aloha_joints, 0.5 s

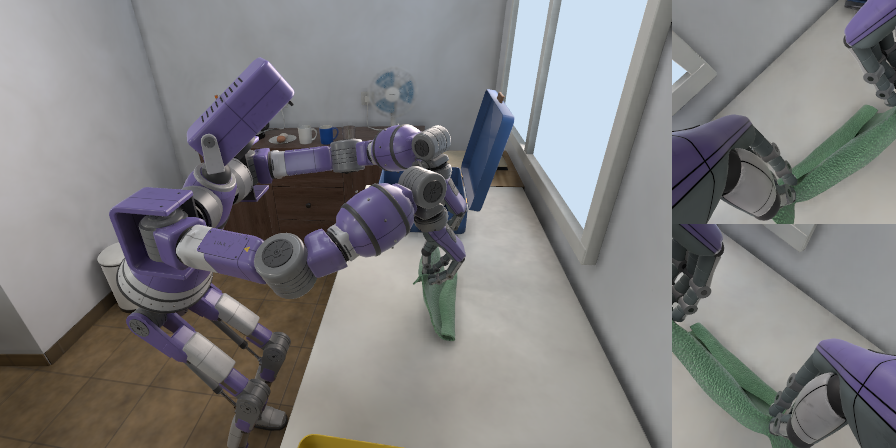R joints 121 20 -65 62 70 -95 33, 638 -92 165, -36 3 -93, 93 11 -35, 0, tips 16 38 124, 22 51 126, 2 48 124, -13 47 122. L joints 124 15 -69 54 74 -93 26, 647 72 174, -36 2 -93, -91 21 35, 0, tips 16 -45 122, 22 -57 126, 3 -53 124, -12 -49 122. Torso joints 341. Base. Camera 631 -801 690, -24 84 -49, 97 23 -7
[2.172, 0.268, -1.202, 0.949, 1.297, -1.617, 0.449, 0.00, 0.016, -0.045, 0.122, 0.022, -0.057, 0.126, 0.003, -0.053, 0.124, -0.012, -0.049, 0.122, 2.104, 0.342, -1.126, 1.078, 1.220, -1.664, 0.577, 0.00, 0.016, 0.038, 0.124, 0.022, 0.051, 0.126, 0.002, 0.048, 0.124, -0.013, 0.047, 0.122, 0.341, 0.000, 0.000, 0.000]

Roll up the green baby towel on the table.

[2.172, 0.268, -1.202, 0.949, 1.298, -1.617, 0.449, 0.00, 0.020, -0.074, 0.106, 0.019, -0.035, 0.116, 0.004, -0.043, 0.119, -0.012, -0.049, 0.122, 2.104, 0.342, -1.126, 1.079, 1.220, -1.665, 0.577, 0.00, 0.020, 0.074, 0.105, 0.019, 0.027, 0.113, 0.005, 0.039, 0.119, -0.013, 0.048, 0.122, 0.341, 0.000, 0.000, 0.000]
